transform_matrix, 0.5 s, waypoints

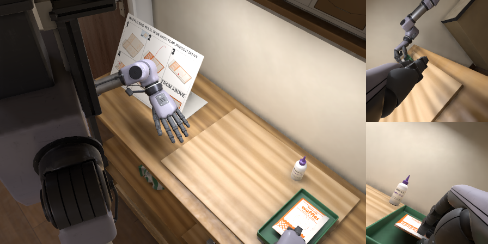R 548 -285 41, 53 41 -74, 71 26 65, 7, tips 14 33 125, 21 51 125, 5 57 126, -12 43 55, -28 40 51. L 340 207 83, 14 -15 -98, -12 98 -17, 30, tips 56 -103 74, 30 -143 97, 5 -154 102, -20 -145 98, -44 -120 89. Base. Camera 100 -573 1033, 24 62 -75, 93 -37 0
right matrix: -0.462 0.710 0.532 0.548 0.874 0.260 0.411 -0.285 0.154 0.654 -0.740 0.041; gripper: 0.007; thumb: 0.014 0.033 0.125; index: 0.021 0.051 0.125; middle: 0.005 0.057 0.126; ring: -0.012 0.043 0.055; little: -0.028 0.040 0.051
left matrix: -0.983 -0.121 0.138 0.340 -0.141 0.979 -0.149 0.207 -0.117 -0.166 -0.979 0.083; gripper: 0.030; thumb: 0.056 -0.103 0.074; index: 0.030 -0.143 0.097; middle: 0.005 -0.154 0.102; ring: -0.020 -0.145 0.098; little: -0.044 -0.120 0.089
base: 0.000 0.000 0.000

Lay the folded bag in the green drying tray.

right matrix: -0.439 0.803 0.403 0.545 0.879 0.292 0.377 -0.286 0.185 0.519 -0.834 0.037; gripper: 0.011; thumb: 0.014 0.030 0.125; index: 0.021 0.054 0.125; middle: 0.005 0.060 0.126; ring: -0.012 0.042 0.056; little: -0.027 0.039 0.051
left matrix: -0.983 -0.121 0.138 0.340 -0.141 0.979 -0.149 0.207 -0.117 -0.166 -0.979 0.082; gripper: 0.029; middle: 0.005 -0.153 0.103; ring: -0.020 -0.144 0.097; little: -0.045 -0.122 0.085
